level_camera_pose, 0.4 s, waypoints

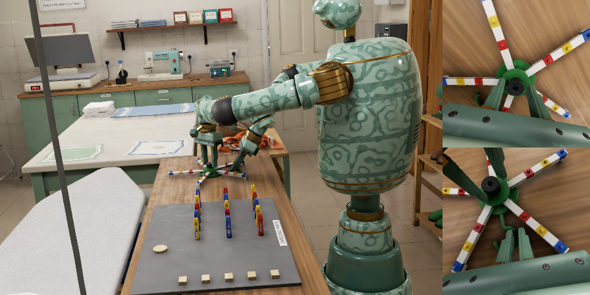R 14 581 1817, -55 84 -2, -3 0 100, 10. L -79 550 1793, 0 100 -1, -68 1 73, 42. Base. Camera 598, -2 27 96, 100 7 0
R503645704445584498497500600010 L480638698500600499432501573042 B500500500

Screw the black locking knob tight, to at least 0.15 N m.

L480638698499600499400499492042
